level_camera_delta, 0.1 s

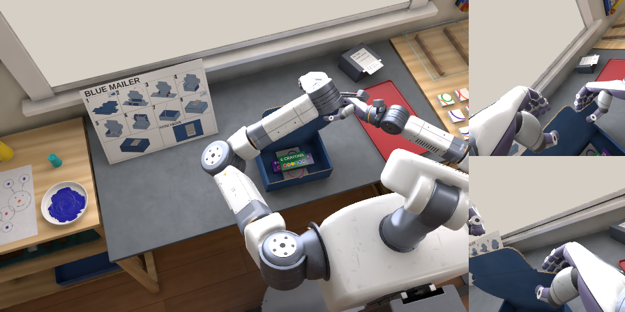R 300 1143 751, -88 47 -10, -12 -1 99, 32, tips 15 22 124, 21 68 125, 4 69 125, -12 68 122, -27 69 109. L 239 1007 710, 0 99 11, -2 11 -99, 41, tips 15 -19 124, 21 -75 125, 4 -75 125, -12 -75 122, -27 -77 110. Base. Camera 1349, 0 89 46, 100 0 0

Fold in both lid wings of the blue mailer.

R500500500500500500492t500504500i500495500m500495500r500494500l500495500 L503507509500500500501t500500500i500500500m500500500r500499500l500500500 B500500500
